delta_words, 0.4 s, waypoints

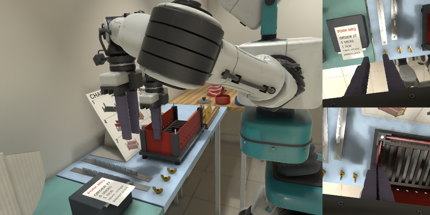R -38 323 732, 0 100 0, 45 0 89, 1. L -99 222 539, 0 100 0, 45 0 89, 30. Base. Camera 1279, -2 29 96, 100 8 0

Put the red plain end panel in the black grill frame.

R tipaway 0 open 27 L right 0 B500500500
